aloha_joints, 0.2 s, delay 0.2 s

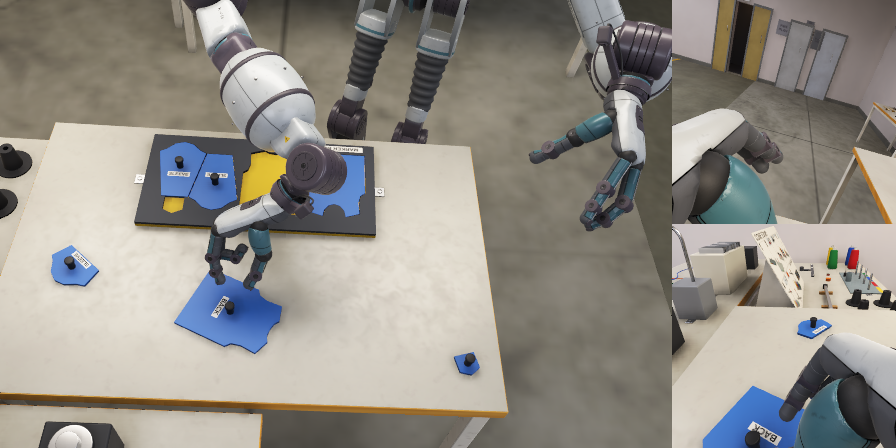R joints 80 12 -82 69 19 -91 147, 892 -10 60, 51 12 -85, 23 -97 0, 16, tips 21 32 153, 23 84 155, 9 54 93. L joints 20 39 22 125 39 -72 66, 650 456 316, 57 -48 -67, -71 -70 -10, 119, tips 21 13 152, 30 -130 154, 6 -130 154. Torso joints 523. Camera 1408 330 1089, -56 -18 -81, -39 92 7
[0.351, 0.674, 0.384, 2.180, 0.676, -1.262, 1.154, 1.00, 0.021, 0.013, 0.152, 0.030, -0.130, 0.154, 0.006, -0.130, 0.154, 1.402, 0.206, -1.433, 1.200, 0.328, -1.594, 2.561, 0.14, 0.021, 0.032, 0.153, 0.023, 0.084, 0.155, 0.009, 0.054, 0.093, 0.523]

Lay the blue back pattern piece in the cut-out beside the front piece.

[0.351, 0.674, 0.385, 2.181, 0.676, -1.262, 1.154, 1.00, 0.021, 0.013, 0.152, 0.030, -0.130, 0.154, 0.006, -0.130, 0.154, 1.393, 0.142, -1.428, 1.044, 0.311, -1.503, 2.537, 0.13, 0.021, 0.034, 0.153, 0.023, 0.081, 0.154, 0.009, 0.053, 0.092, 0.523]
